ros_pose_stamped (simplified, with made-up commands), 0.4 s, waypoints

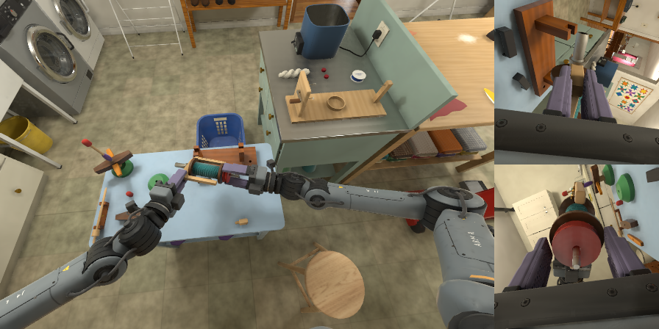R 467 -7 990, 42 91 -3, -17 4 -98, 66. L 487 135 1006, 82 -39 -43, 40 -15 90, 17. Base. Camera 220 -14 1565, 42 -10 -90, -22 -97 0
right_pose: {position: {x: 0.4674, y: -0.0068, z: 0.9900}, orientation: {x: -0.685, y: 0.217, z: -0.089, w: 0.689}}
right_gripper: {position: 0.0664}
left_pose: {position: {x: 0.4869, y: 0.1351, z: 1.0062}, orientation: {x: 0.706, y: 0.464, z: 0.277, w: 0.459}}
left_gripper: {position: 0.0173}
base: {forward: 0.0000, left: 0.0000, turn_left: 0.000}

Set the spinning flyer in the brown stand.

right_pose: {position: {x: 0.4675, y: -0.0072, z: 0.9901}, orientation: {x: -0.708, y: -0.124, z: -0.396, w: 0.572}}
left_pose: {position: {x: 0.4929, y: 0.1331, z: 1.0171}, orientation: {x: 0.755, y: 0.494, z: 0.218, w: 0.372}}
left_gripper: {position: 0.0003}
base: {forward: 0.0001, left: 0.0001, turn_left: 0.000}
